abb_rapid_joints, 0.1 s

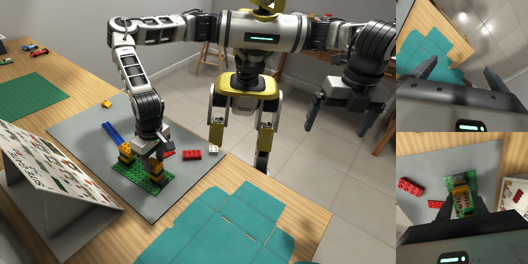R joints 100 48 -114 84 -81 75 -29, 506 -292 90, 0 0 -100, 89 -46 0, 44. L joints 114 30 -99 78 -70 98 -132, 499 157 286, 0 0 -100, 0 100 0, 110. Torso joints 387. Base. Camera 991 -116 661, -75 -7 -66, -13 99 3
T_ROB_R: MoveAbsJ [100.5,47.6,-114.1,83.8,-81.0,74.5,-29.3], vmax, fine, tool0;
T_ROB_R: g_MoveTo 44.0;
T_ROB_L: MoveAbsJ [114.3,30.2,-98.6,78.3,-70.3,98.0,-132.1], vmax, fine, tool0;
T_ROB_L: g_MoveTo 110.0;
Set_torso [386.8];
Set_base [0.0,0.0,0.0];

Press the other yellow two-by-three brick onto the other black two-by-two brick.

T_ROB_R: MoveAbsJ [100.4,47.6,-114.0,83.7,-80.8,74.5,-29.5], vmax, fine, tool0;
T_ROB_R: g_MoveTo 43.5;
T_ROB_L: MoveAbsJ [114.3,30.3,-98.6,78.3,-70.3,98.0,-132.1], vmax, fine, tool0;
